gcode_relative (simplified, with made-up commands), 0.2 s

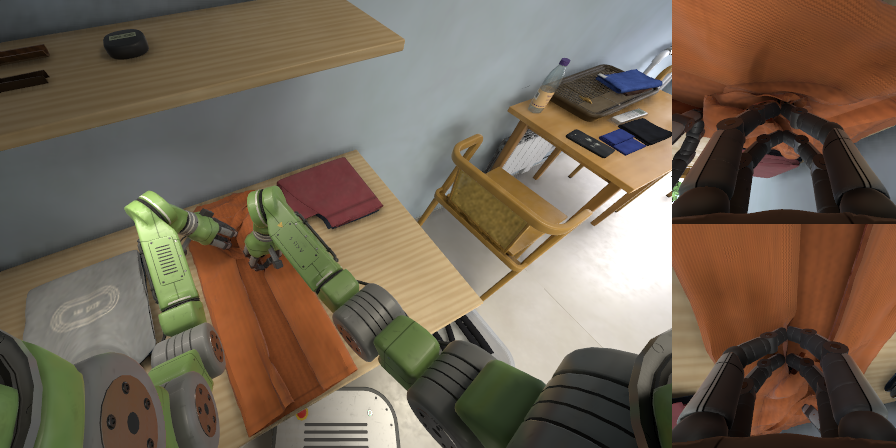R 487 209 31, 1 26 -97, -53 82 21, 0, tips 18 -2 146, 18 8 148, -18 9 148, -18 -7 148. L 561 319 43, 36 -28 -89, 61 79 -1, 0, tips 18 3 147, 18 -11 148, -18 -5 147, -18 3 147. Base. Head 0 54. Camera 106 2 741, 58 0 -81, 0 -100 0

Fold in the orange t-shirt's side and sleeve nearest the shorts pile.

T2 G91 G1 X0.8 Y3.3 Z5.9
